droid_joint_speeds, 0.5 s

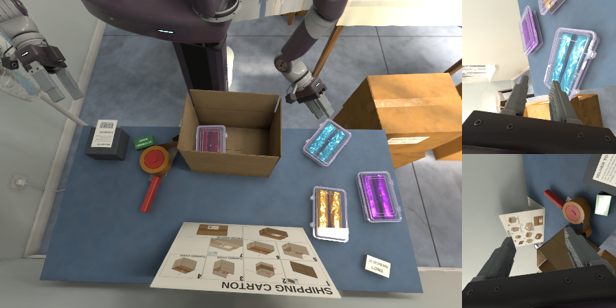R joints 24 4 60 112 -75 -53 -75, 378 -144 324, 54 60 -59, -54 -30 -79, 81. L joints 95 54 56 88 -26 -75 81, 120 575 155, 36 78 -52, -21 -47 -86, 36. Torso joints 908. Base. Camera 585 396 825, -32 -12 -94, -29 96 -2

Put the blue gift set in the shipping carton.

[0.00, 0.00, 0.00, 0.00, 0.00, 0.00, 0.00, 0.14, 0.00, 0.71, -0.14, -0.63, -0.01, 0.06, 0.03, 0.62, 0.000, 0.000, 0.000, 0.000]
